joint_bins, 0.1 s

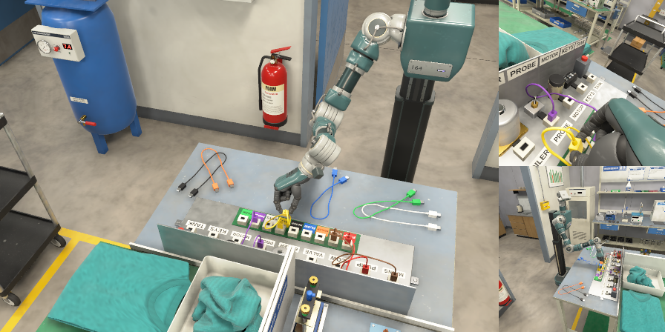R joints 33 21 -13 86 -10 -94 87, 644 -319 925, 31 6 -95, 21 -98 0, 4, tips 15 35 124, 16 63 125, 7 45 63, -10 43 56, -22 41 51. Torso joints 749. Base. Camera 1566 -58 2003, -68 -27 -68, -33 94 -5

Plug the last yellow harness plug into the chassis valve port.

128 119 122 120 114 142 154 0 128 128 128 128 128 128 128 128 128 128 128 128 128 128 128 128 128 128 128
